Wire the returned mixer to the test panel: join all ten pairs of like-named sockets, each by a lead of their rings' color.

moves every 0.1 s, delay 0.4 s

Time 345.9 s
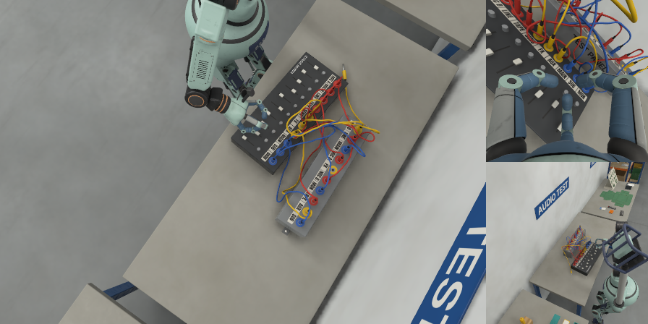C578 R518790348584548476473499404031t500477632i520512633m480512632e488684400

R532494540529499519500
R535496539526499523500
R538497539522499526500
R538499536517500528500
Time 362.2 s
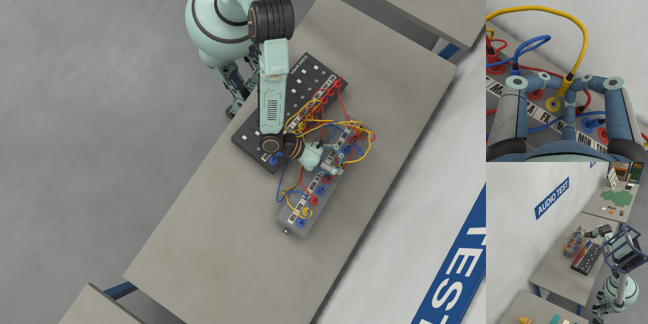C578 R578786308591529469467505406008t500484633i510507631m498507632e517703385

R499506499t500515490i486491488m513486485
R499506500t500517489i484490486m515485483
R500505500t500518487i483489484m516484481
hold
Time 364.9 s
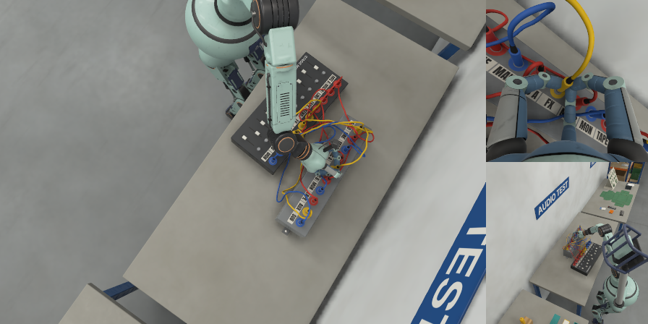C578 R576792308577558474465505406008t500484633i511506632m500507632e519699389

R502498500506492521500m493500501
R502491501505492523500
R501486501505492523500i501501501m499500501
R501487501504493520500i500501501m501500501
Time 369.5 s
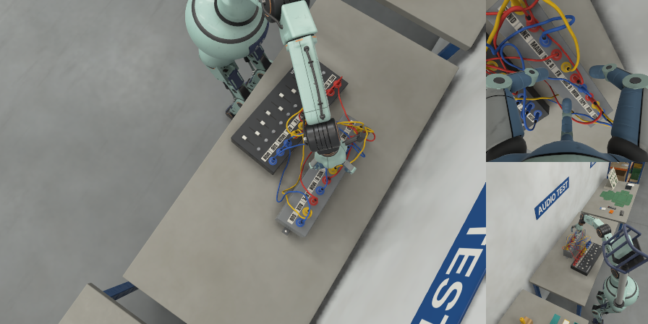C578 R569771312534594495483501401066t500461641i538522641m466520640e524694395

R473472511
R473475511
R477482510
R483489507
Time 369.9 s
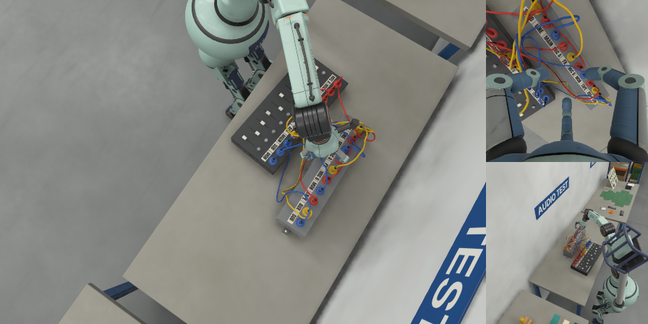C578 R560755316534594495483501401062t500461640i534519640m467519640e520685402

R491495503
hold
R500500500
hold
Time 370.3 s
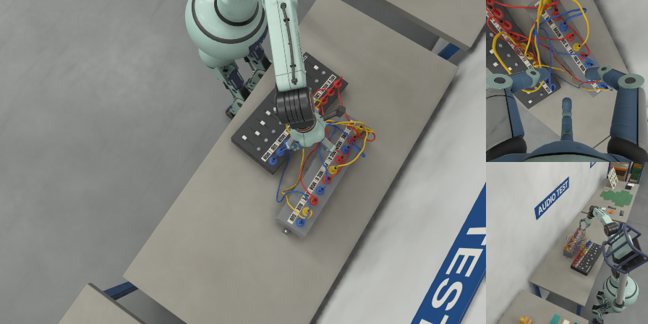C578 R549746320534594495483501401061t500461640i534519640m467519640e515679408

hold
hold
hold
hold
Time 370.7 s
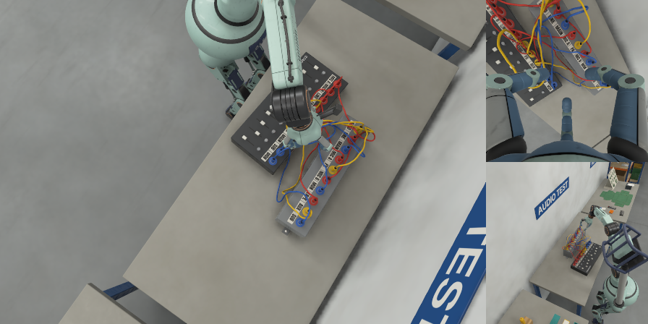C578 R547745321534594496483502401061t500461640i534519640m467519640e514679409

hold
hold
hold
hold
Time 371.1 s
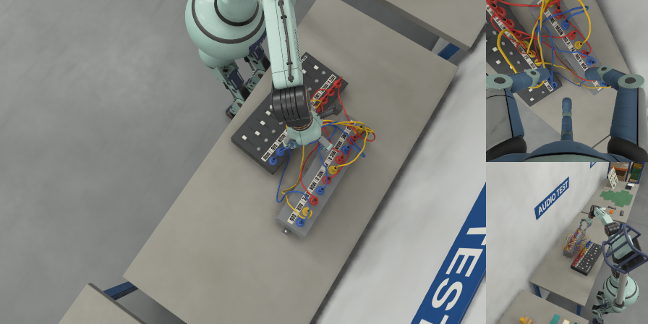C578 R547745321534594496483502401061t500461640i534519640m467519640e514679409

hold
hold
hold
hold
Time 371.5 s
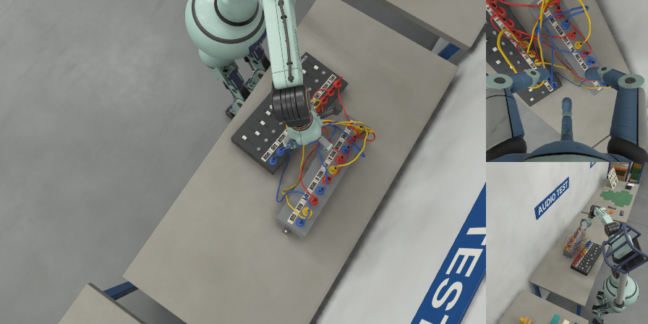C578 R547745321534594496483502401061t500461640i534519640m467519640e514679409

done
